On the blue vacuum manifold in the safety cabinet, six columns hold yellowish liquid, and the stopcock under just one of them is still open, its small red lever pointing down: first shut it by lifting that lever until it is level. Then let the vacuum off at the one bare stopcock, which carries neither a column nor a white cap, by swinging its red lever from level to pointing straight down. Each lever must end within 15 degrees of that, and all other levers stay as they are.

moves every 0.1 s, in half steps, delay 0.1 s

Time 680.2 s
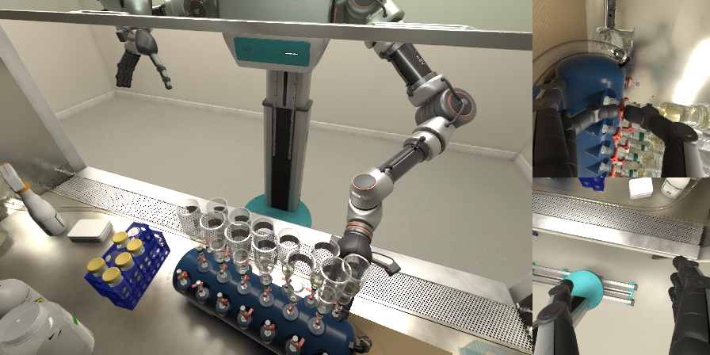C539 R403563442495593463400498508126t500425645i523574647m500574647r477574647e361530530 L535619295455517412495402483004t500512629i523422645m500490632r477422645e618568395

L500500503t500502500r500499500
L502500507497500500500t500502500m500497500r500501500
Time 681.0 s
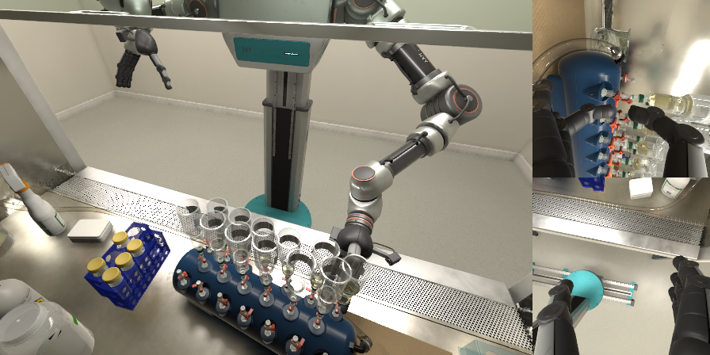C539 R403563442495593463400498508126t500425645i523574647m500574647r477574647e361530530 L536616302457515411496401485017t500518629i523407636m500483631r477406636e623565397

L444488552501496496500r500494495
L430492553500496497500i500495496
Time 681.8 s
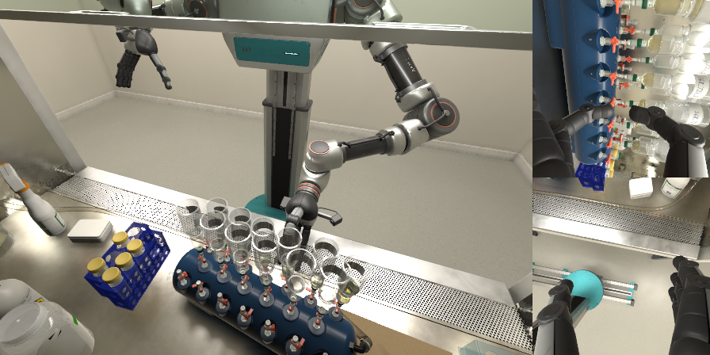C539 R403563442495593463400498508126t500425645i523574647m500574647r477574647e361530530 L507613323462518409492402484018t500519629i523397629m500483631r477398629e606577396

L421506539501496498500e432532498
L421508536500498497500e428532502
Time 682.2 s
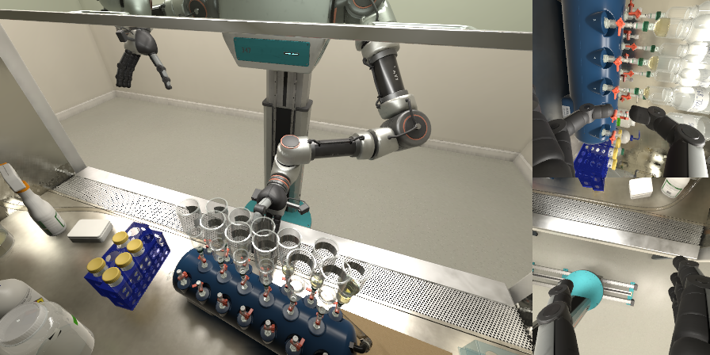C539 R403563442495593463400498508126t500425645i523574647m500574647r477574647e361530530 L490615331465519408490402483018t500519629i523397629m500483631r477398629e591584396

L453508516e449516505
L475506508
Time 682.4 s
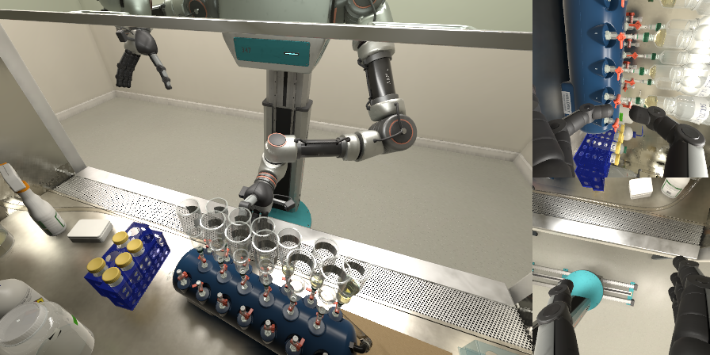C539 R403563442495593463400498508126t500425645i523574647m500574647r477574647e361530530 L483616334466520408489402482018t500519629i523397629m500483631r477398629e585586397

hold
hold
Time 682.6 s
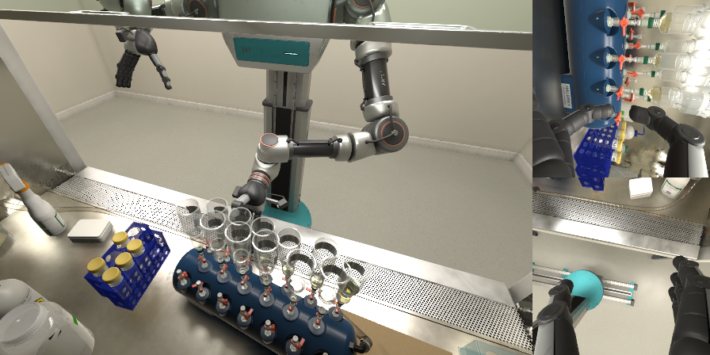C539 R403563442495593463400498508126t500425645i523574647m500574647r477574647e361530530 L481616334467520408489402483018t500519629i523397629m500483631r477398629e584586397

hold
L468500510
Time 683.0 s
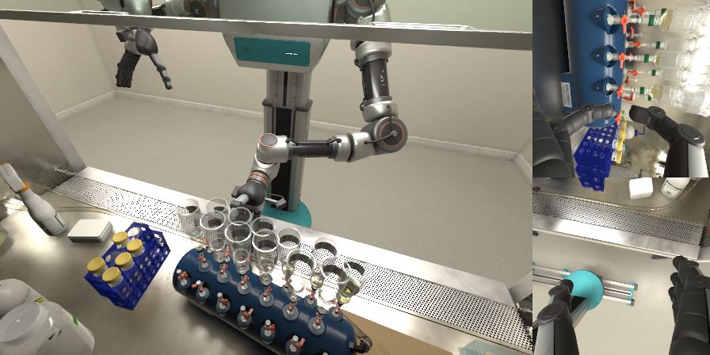C539 R403563442495593463400498508126t500425645i523574647m500574647r477574647e361530530 L477616336466520408489402483018t500519629i523397629m500483631r477398629e578588398

L455504489e454498493
L474510481
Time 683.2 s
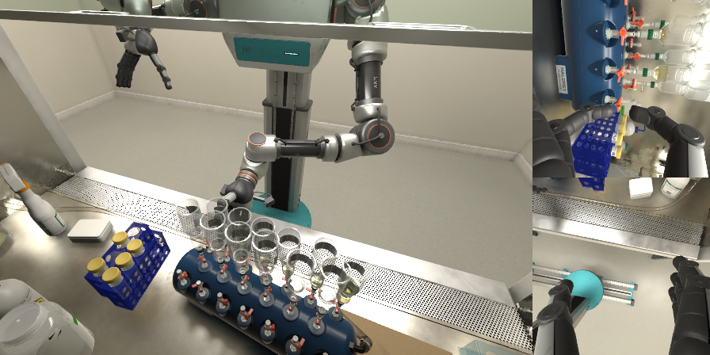C539 R402563442495593463400498508126t500425645i523574647m500574647r477574647e361530530 L471617336467520408489402483018t500519629i523397629m500483631r477398629e572588398

L487514481
L493510484
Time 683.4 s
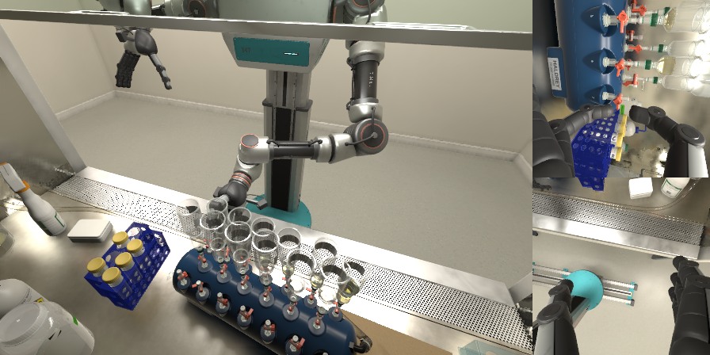C539 R403563442495593463400498508126t500425645i523574647m500574647r477574647e361530530 L468618333468520408489402482018t500519629i523397629m500483631r477398629e570588397

L493504486
L495502491
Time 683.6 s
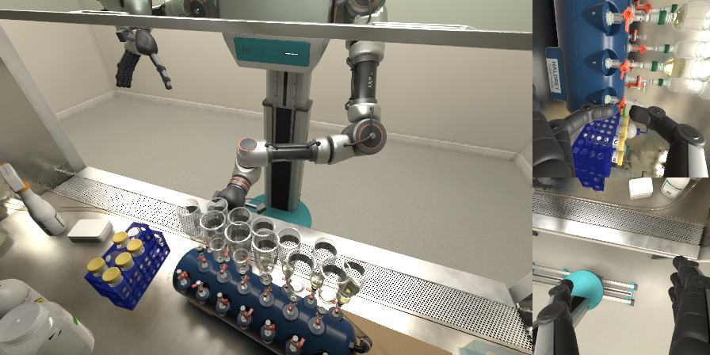C539 R403563442495593463400498508126t500425645i523574647m500574647r477574647e361530530 L468619332467520408490402483018t500519629i523397629m500483631r477398629e569588397

hold
L500500497
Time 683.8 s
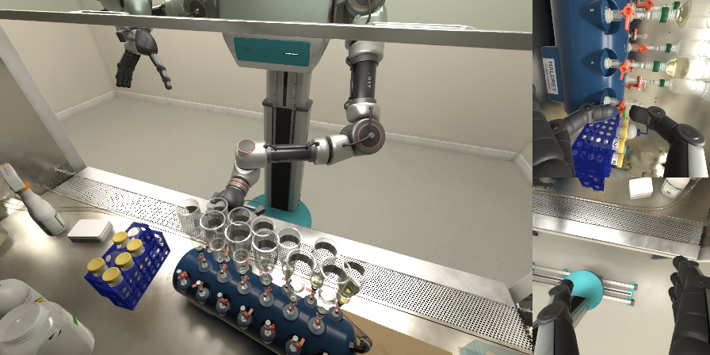C539 R403563442495593463400498508126t500425645i523574647m500574647r477574647e361530530 L467619331467520408489402483018t500519629i523397629m500483631r477398629e568588397

hold
L500500500
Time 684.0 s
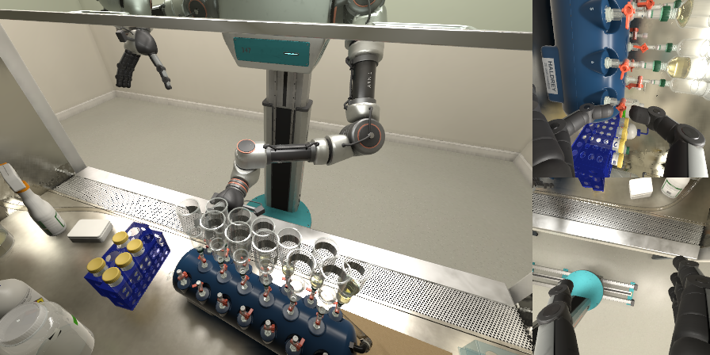C539 R403563442495593463400498508126t500425645i523574647m500574647r477574647e361530530 L467619330467520408489402482018t500519629i523397629m500483631r477398629e568588397

hold
Lt500497500m500503500
Lt500495500m500505500
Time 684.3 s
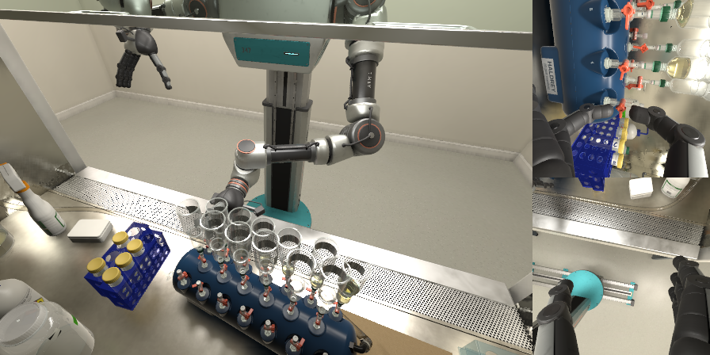C539 R403563442495593463400498508126t500425645i523574647m500574647r477574647e361530530 L467619331467520408489402482017t500518629i523397629m500483631r477398629e568588397

Lm500505500
Lt500496500m500505500
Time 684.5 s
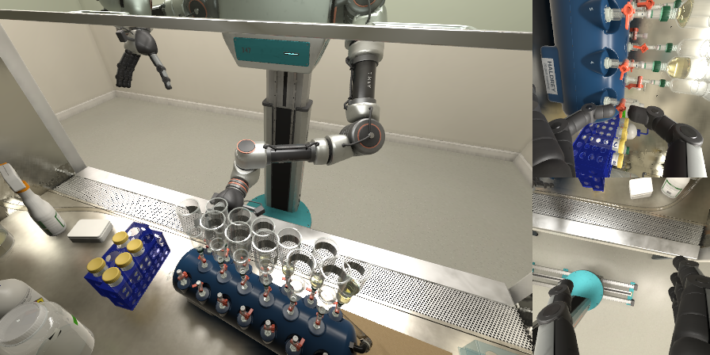C539 R403563442495593463400498508126t500425645i523574647m500574647r477574647e361530530 L467619331467520408489402482011t500515629i523397629m500487631r477398629e568588397

Lt500497500m500505500
Lt500497500m500505500
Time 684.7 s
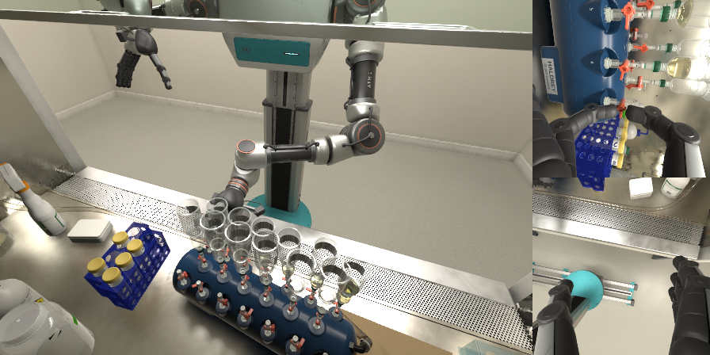C539 R403563442495593463400498508126t500425645i523574647m500574647r477574647e361530530 L467619331467520408489402482007t500514629i523397629m500489631r477398629e568588397

Lt500496500m500500499
Lt500496500
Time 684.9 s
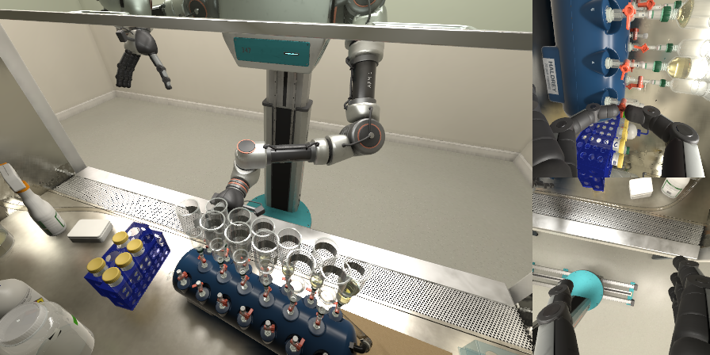C539 R403563442495593463400498508126t500425645i523574647m500574647r477574647e361530530 L467619331467520408489402482005t500513629i523397629m500489631r477398629e568588397

Lt500498498i500502502m500507496r500502501
Li500504503r500504503
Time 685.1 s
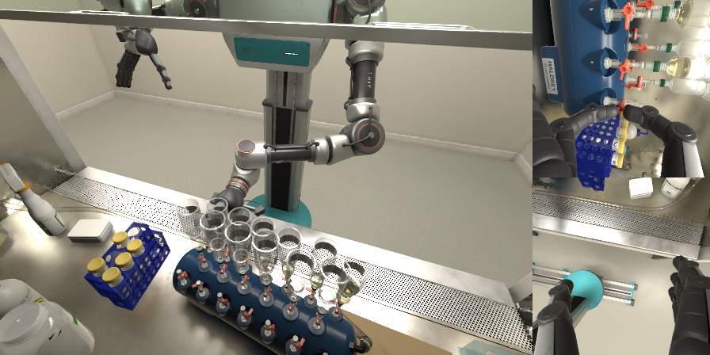C539 R403563442495593463400498508126t500425645i523574647m500574647r477574647e361530530 L467619331467520408489402482005t500511629i523398629m500488631r477398630e568588397

Lt500499498i500505504m500510496r500505504
Lt500497498i500505504
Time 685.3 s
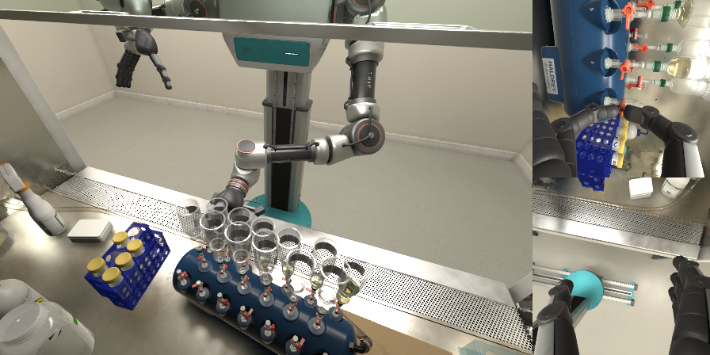C539 R403563442495593463400498508126t500425645i523574647m500574647r477574647e361530530 L467619331467520408489402482005t500513629i523401632m500490631r477401632e568588397

Lt500496497i500505504r500503503
Lt500495497m500510495r500504503
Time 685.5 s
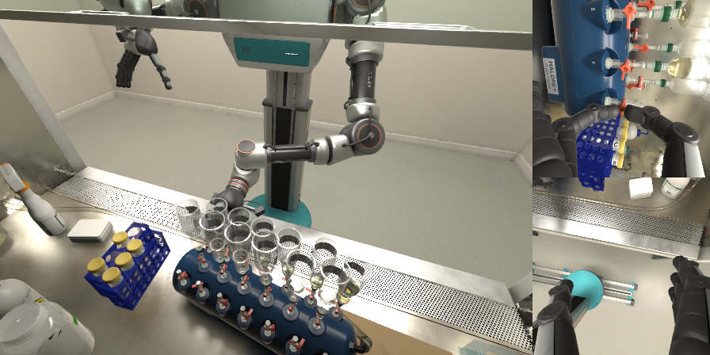C539 R403563442495593463400498508126t500425645i523574647m500574647r477574647e361530530 L467619331467520408489402482005t500513629i523403634m500490631r477403633e568588397

Li500504503m500510494r500505504
Lt500494496i500503502m500511493
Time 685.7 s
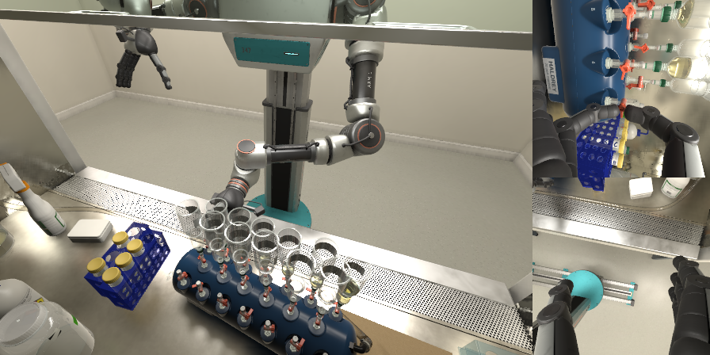C539 R403563442495593463400498508126t500425645i523574647m500574647r477574647e361530530 L467619331467520408490402482005t500513629i523406636m500490631r477405635e568588397

Li500503502m500512493r500503502
Lt500493496i500503502m500513493r500503502
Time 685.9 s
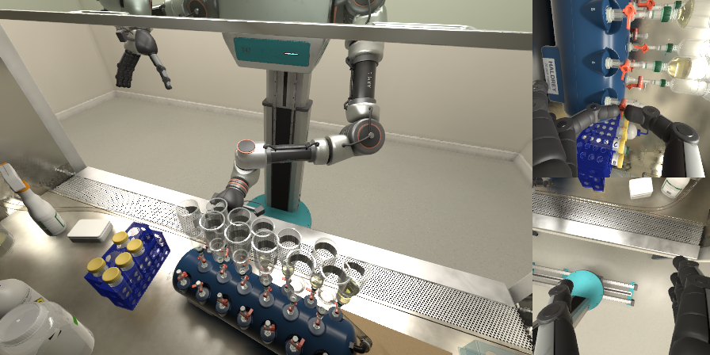C539 R403563442495593463400498508126t500425645i523574647m500574647r477574647e361530530 L467619331467520408490402482005t500513629i523407637m500490631r477407637e568588397

Lt500493495m500514492
hold
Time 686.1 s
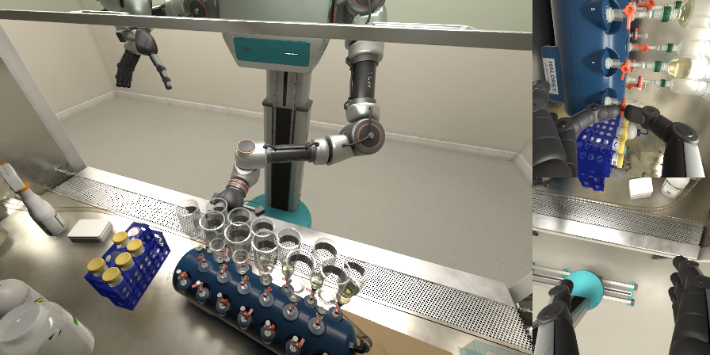C539 R403563442495593463400498508126t500425645i523574647m500574647r477574647e361530530 L467619331467520408490402482005t500513629i523409638m500490631r477409638e568588397

Lt500492495i500502502m500515491r500502501
hold
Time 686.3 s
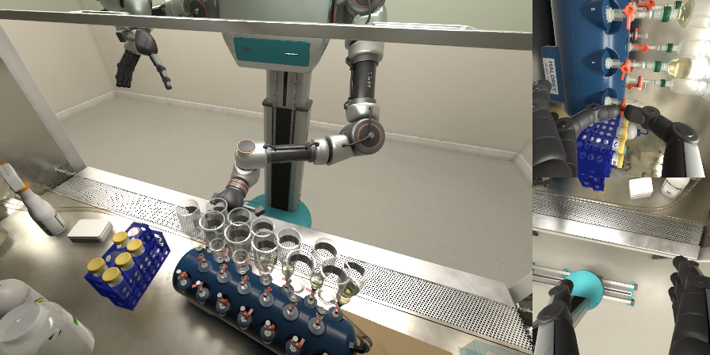C539 R403563442495593463400498508126t500425645i523574647m500574647r477574647e361530530 L467619331467520408490402482005t500513629i523409638m500490631r477410638e568588397

Lt500491494i500503502m500516490r500503502
Li500500499m500517489
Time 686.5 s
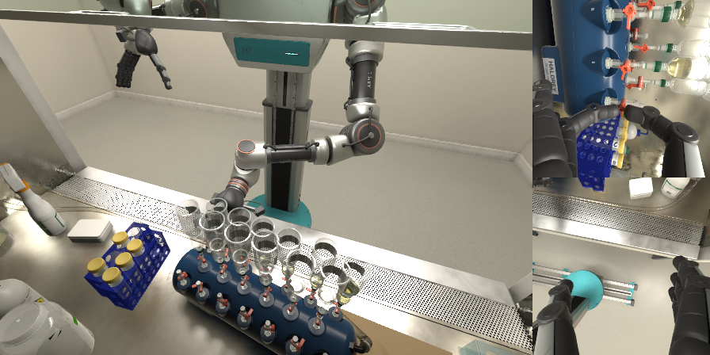C539 R403563442495593463400498508126t500425645i523574647m500574647r477574647e361530530 L467619331467520408490402482005t500512629i523410640m500490631r477411639e568588397

hold
Lt500490493i500501500m500519488r500503501
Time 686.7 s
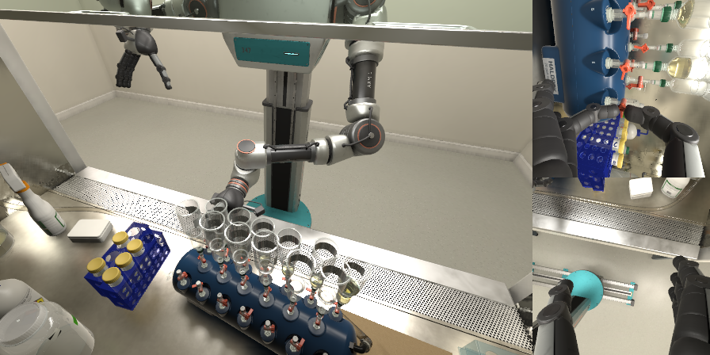C539 R403563442495593463400498508126t500425645i523574647m500574647r477574647e361530530 L467619331467520408490402482005t500512629i523411639m500490631r477412640e568588397

Lt500489492i500504502m500519487r500503501
hold
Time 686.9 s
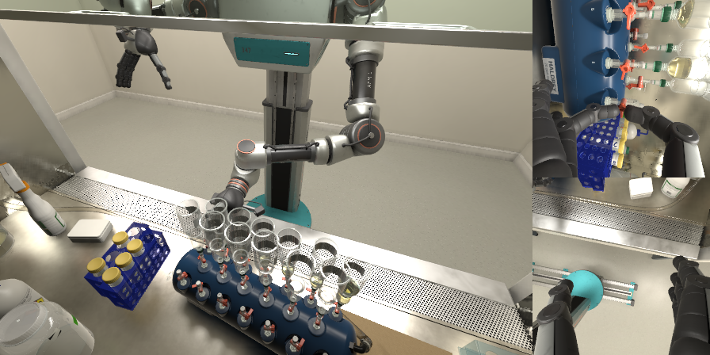C539 R403563442495593463400498508126t500425645i523574647m500574647r477574647e361530530 L467619331467520408490402482005t500512629i523412640m500490631r477415641e568588397

Lt500488492i500504503m500521486r500502501
hold
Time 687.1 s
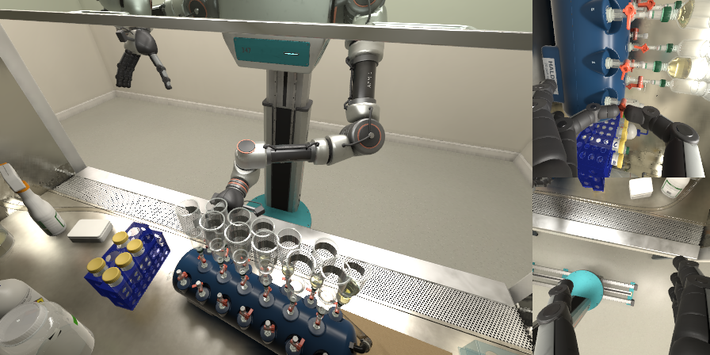C539 R403563442495593463400498508126t500425645i523574647m500574647r477574647e361530530 L467619331467520408490402482005t500512629i523414641m500490631r477415641e568588397

Lt500487491i500503502m500522485r500502502
L500500500499500494500
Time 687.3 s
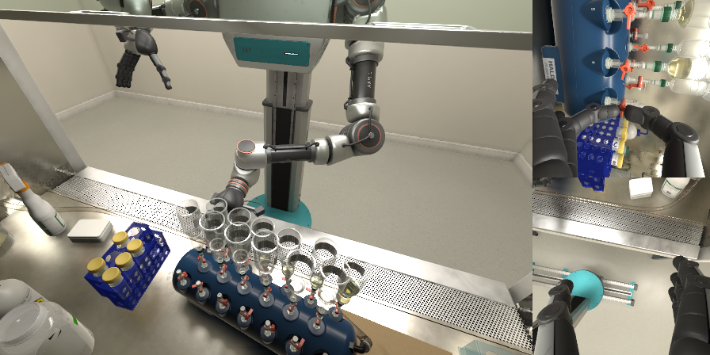C539 R403563442495593463400498508126t500425645i523574647m500574647r477574647e361530530 L467619331467520408490402482005t500512629i523416642m500490631r477416642e568588397

L500500500498500490500t500487490m500523483r500503502
L498500499496502483500t500486490i500502501m500524483
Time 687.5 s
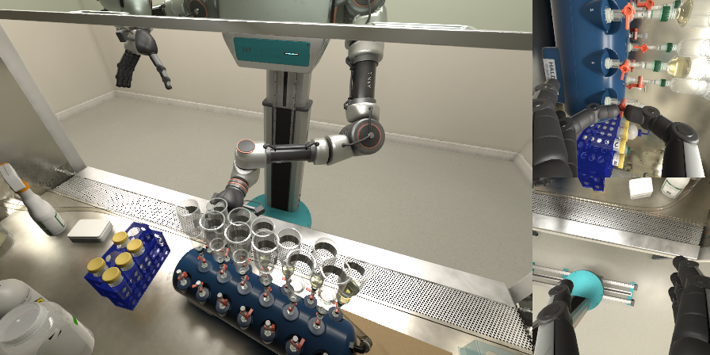C539 R403563442495593463400498508126t500425645i523574647m500574647r477574647e361530530 L467619331468521408487402483005t500512629i523417643m500490631r477417643e568587397

L498500499494502479500
L500500500493500474500t500485489i500503501m500525481r500502501e489488485
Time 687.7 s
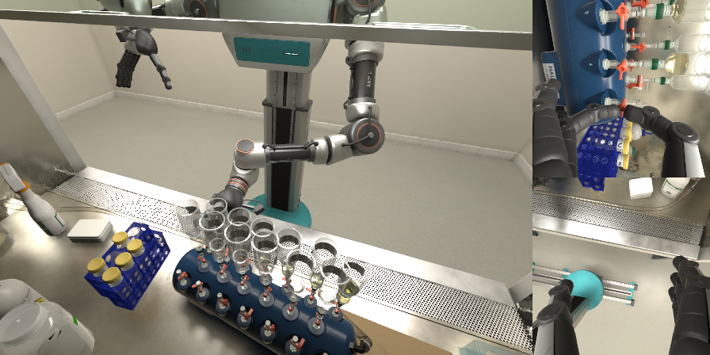C539 R403563442495593463400498508126t500425645i523574647m500574647r477574647e361530530 L467619331469521407479403485005t500512629i523418643m500490631r477419644e567587396

L500498500490500468500
L498498499490502465500i500503501r500503501
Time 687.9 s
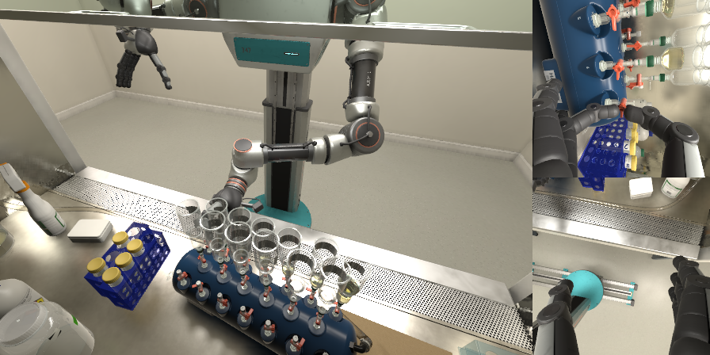C539 R403563442495593463400498508126t500425645i523574647m500574647r477574647e361530530 L467619331471521407468406488005t500512629i523420644m500490631r477419644e566585394

L500498500490502465500
L500500500488502467500
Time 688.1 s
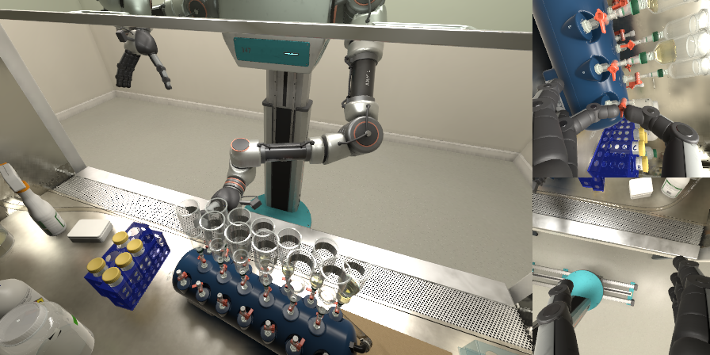C539 R403563442495593463400498508126t500425645i523574647m500574647r477574647e361530530 L467619331474521406456411492005t500512629i523421644m500490631r477421645e565585393

L500500500488504467500e490486487
L500498500488504467500
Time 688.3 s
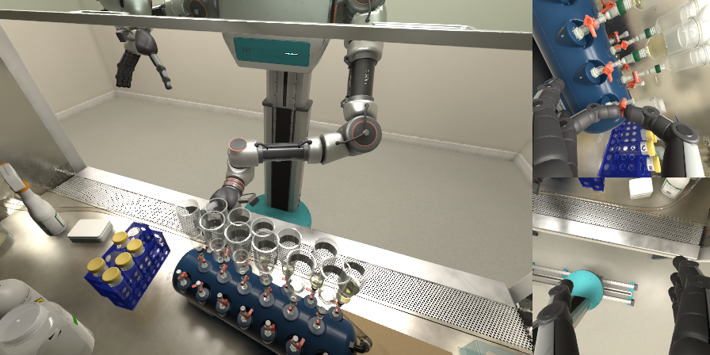C539 R403563442495593463400498508126t500425645i523574647m500574647r477574647e361530530 L467619331475520405445416497005t500512629i523421644m500490631r477422645e564583392

L498498499487504469500
L500500500487506469500
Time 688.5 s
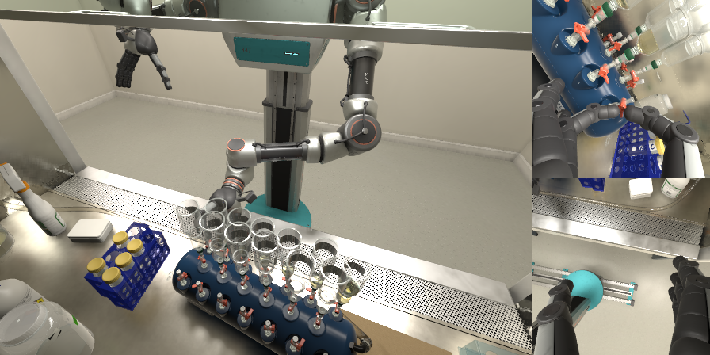C539 R403563442495593463400498508126t500425645i523574647m500574647r477574647e361530530 L467619331476519405435424501005t500512629i523421644m500490631r477422645e562582391

L500500500486506467500
L500498500484504469500e489488488
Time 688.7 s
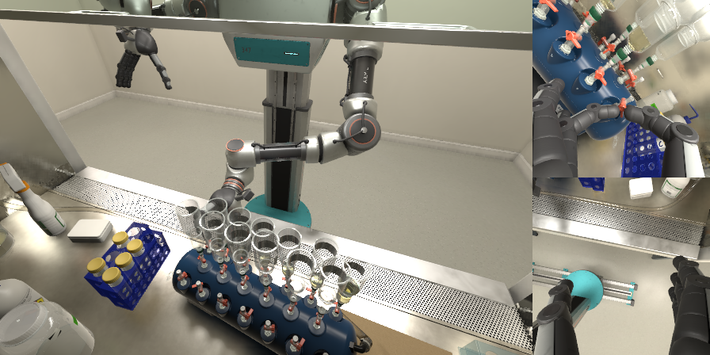C539 R403563442495593463400498508126t500425645i523574647m500574647r477574647e361530530 L467619331476517404427432507004t500512629i523421644m500490631r477422645e562582391

L500498500486504470500
L498498499487504469500
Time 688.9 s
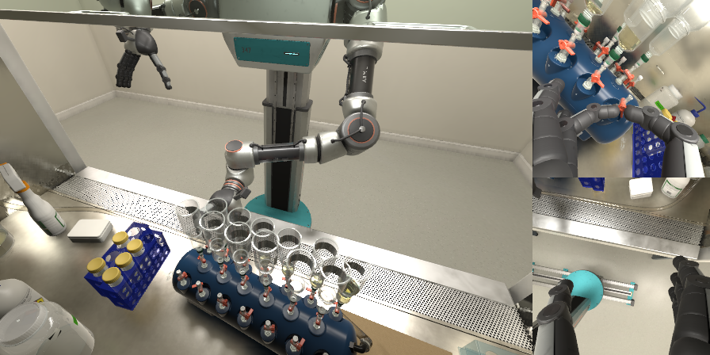C539 R403563442495593463400498508126t500425645i523574647m500574647r477574647e361530530 L467619331476514404420442511004t500512629i523421644m500490631r477422645e561580389

L500498500486504467500
L500500500484504469500
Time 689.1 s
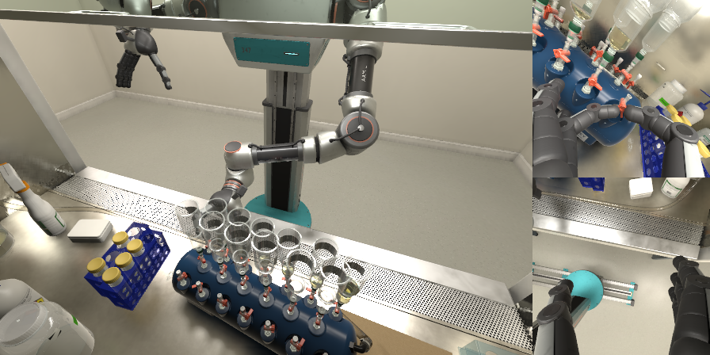C539 R403563442495593463400498508126t500425645i523574647m500574647r477574647e361530530 L467619331477512403413453515004t500512629i523421644m500490631r477422645e560580389

L500498500484504469500e489490491
L500498500484504469500
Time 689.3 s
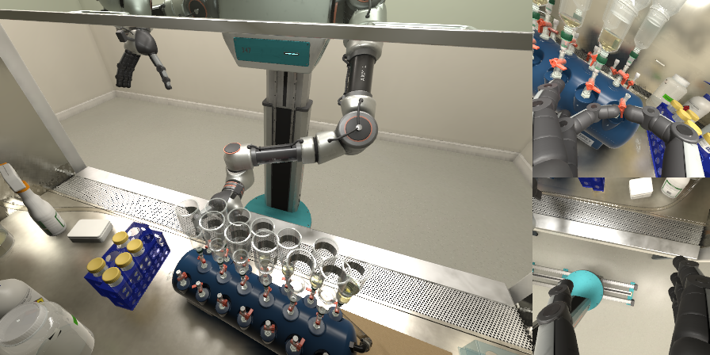C539 R403563442495593463400498508126t500425645i523574647m500574647r477574647e361530530 L467619331476509403409464519004t500512629i523421644m500491631r477422645e559579388

L500498500484504469500
L500498500484504469500
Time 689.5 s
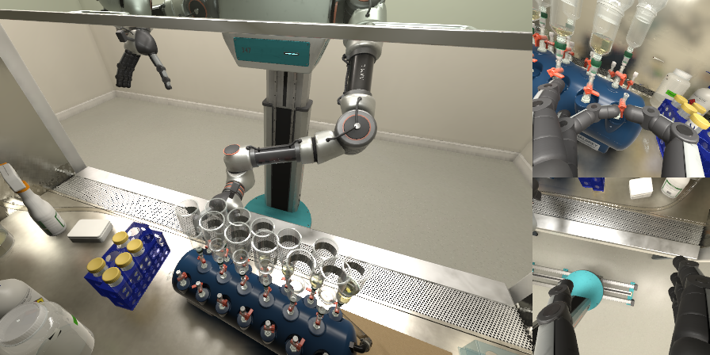C539 R403563442495593463400498508126t500425645i523574647m500574647r477574647e361530530 L467619330476506403405476522004t500512629i523421644m500491631r477422645e558578388

L500498500483506470500e495488491
L500498500483506470500
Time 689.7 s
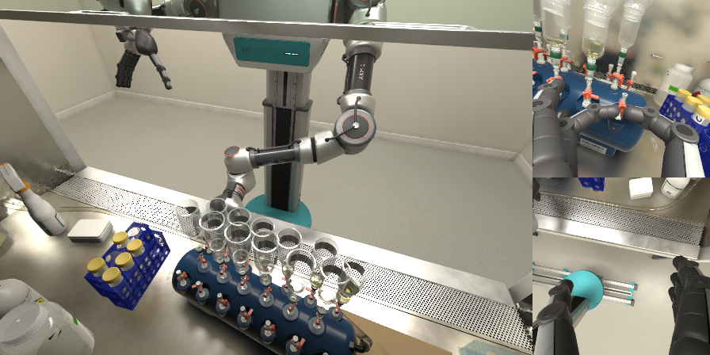C539 R403563442495593463400498508126t500425645i523574647m500574647r477574647e361530530 L467619331474502403404489525004t500512629i523421644m500491631r477422645e558577387

L500498500486506473500
L500498500491504482500
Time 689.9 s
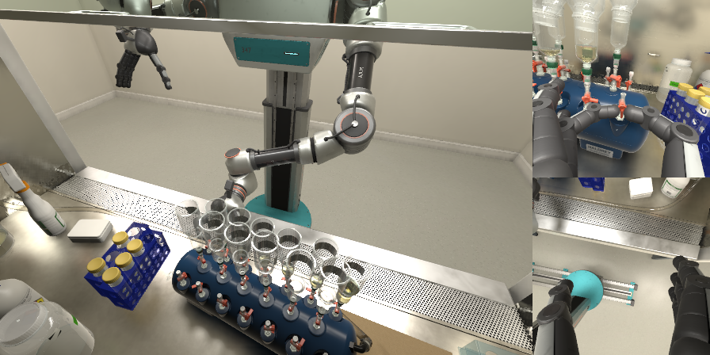C539 R403563442495593463400498508126t500425645i523574647m500574647r477574647e361530530 L467619330472500404404500528004t500512629i523421644m500491631r477422645e558576386

Lt500484487i500501501m500524482
hold
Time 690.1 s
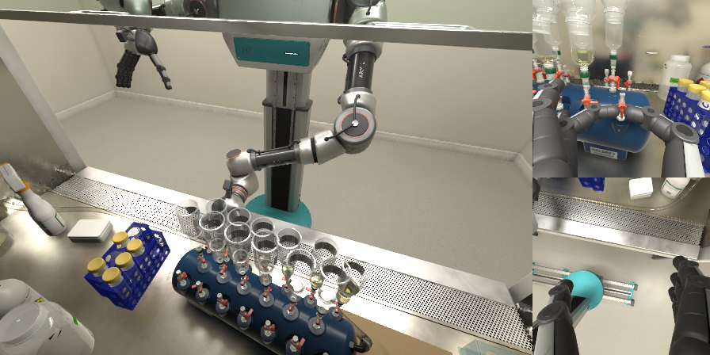C539 R403563442495593463400498508126t500425645i523574647m500574647r477574647e361530530 L467619330472499404404503528004t500513629i523421645m500491631r477422645e558576386

hold
hold
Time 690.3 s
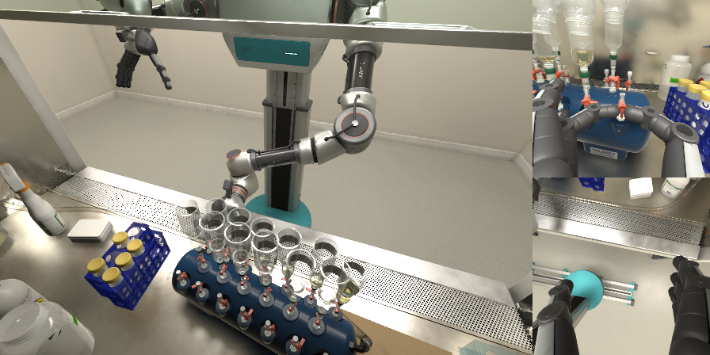C539 R403563442495593463400498508126t500425645i523574647m500574647r477574647e361530530 L467619330472499404404503528004t500512629i523422645m500491631r477422645e558576386

hold
hold
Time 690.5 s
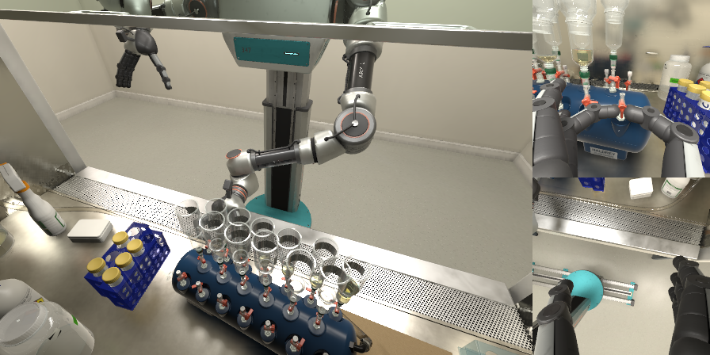C539 R403563442495593463400498508126t500425645i523574647m500574647r477574647e361530530 L467619330472499404404503528004t500513629i523422645m500491631r477422645e558576386

hold
Lt500491494m500514492
L500498500500502500500t500501500m500501500
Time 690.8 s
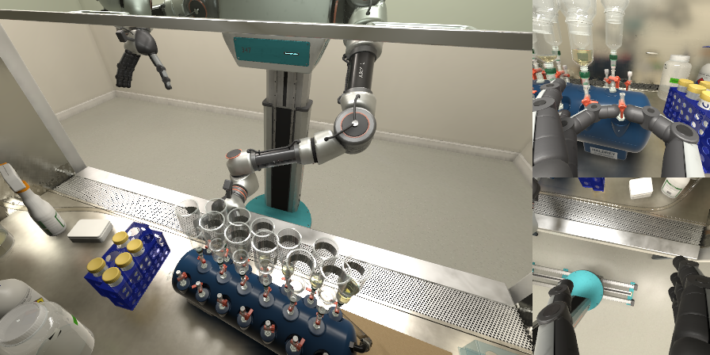C539 R403563442495593463400498508126t500425645i523574647m500574647r477574647e361530530 L467619330472499404404503528004t500513629i523422645m500491631r477422645e558576386

Lm500499500
L499498502500502500500t500502500m500498500
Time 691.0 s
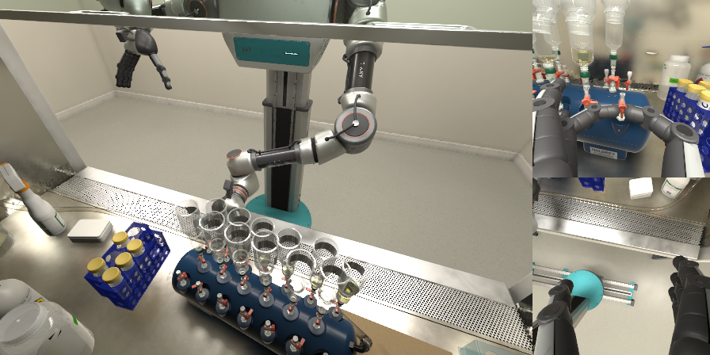C539 R403563442495593463400498508126t500425645i523574647m500574647r477574647e361530530 L467619330471499404404502529005t500513629i523422645m500491631r477422645e558576386

L502500504501504498500t500503500m500497500
L505500509501506498500t500504500m500497500
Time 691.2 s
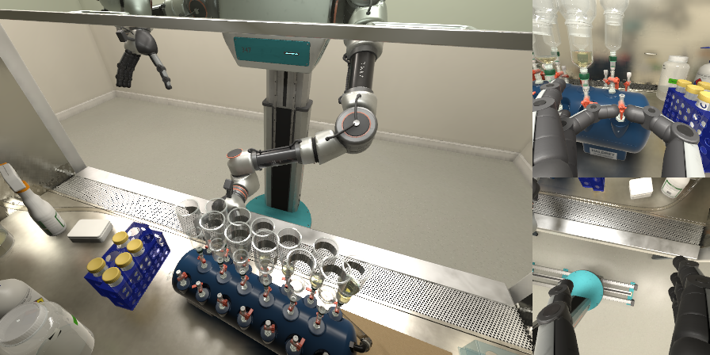C539 R403563442495593463400498508126t500425645i523574647m500574647r477574647e361530530 L467619331469500405405503531007t500514629i523422645m500489631r477422645e559576385

L510492516t500505500i500490495m500494500r500490495
L515484523500502500500i500486492r500484491e522492489
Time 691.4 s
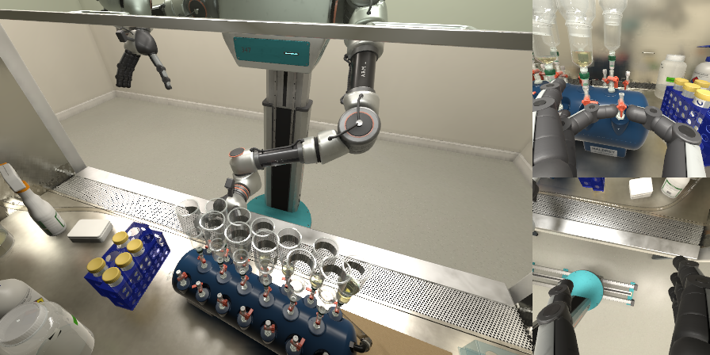C539 R403563442495593463400498508126t500425645i523574647m500574647r477574647e361530530 L468618333468500405405503532012t500516629i523421645m500487631r477420644e561576385

L519476534500502503500t500502500i500483489r500484490
L524474546502502507500i500485489r500485490
